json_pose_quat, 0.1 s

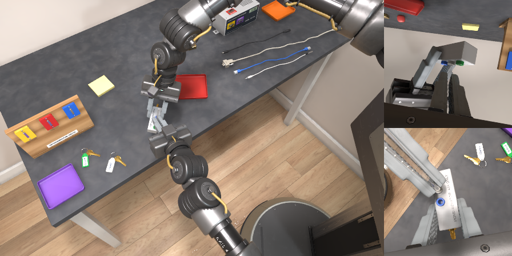R 651 -259 151, 22 35 -91, 97 -3 22, 30. L 637 -217 181, 52 -82 -24, 85 52 8, 4. Camera 502 226 888, 4 -52 -86, -100 -7 0
{"right": {"position": [0.651, -0.259, 0.151], "rotation": [0.047, -0.688, -0.695, -0.205], "gripper": 0.030}, "left": {"position": [0.637, -0.217, 0.181], "rotation": [0.552, 0.407, 0.675, -0.272], "gripper": 0.004}}

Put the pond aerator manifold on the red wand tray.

{"right": {"position": [0.651, -0.260, 0.151], "rotation": [0.046, -0.688, -0.694, -0.205], "gripper": 0.000}, "left": {"position": [0.636, -0.216, 0.183], "rotation": [0.551, 0.406, 0.675, -0.274], "gripper": 0.000}}
